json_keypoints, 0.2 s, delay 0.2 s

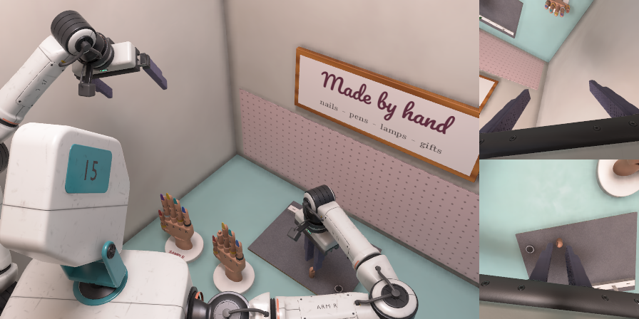R 365 -426 886, 0 0 -100, 81 59 0, 28. L 496 15 1379, 56 -10 -82, -5 99 -15, 128. Base. Camera -338 -342 1930, 73 11 -68, 9 -99 -6
{"right": {"points": [365.8, -425.8, 1006.2, 346.2, -439.9, 886.3, 384.8, -412.1, 886.2]}, "left": {"points": [428.1, 26.4, 1477.9, 492.0, 88.0, 1368.4, 499.1, -58.2, 1390.3]}, "base": [0.0, 0.0, 0.000]}

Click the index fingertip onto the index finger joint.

{"right": {"points": [365.8, -425.8, 994.5, 346.3, -440.0, 874.6, 384.9, -412.2, 874.5]}, "left": {"points": [428.3, 26.4, 1478.0, 492.3, 88.1, 1368.5, 499.3, -58.1, 1390.4]}, "base": [-0.2, 0.0, 0.000]}
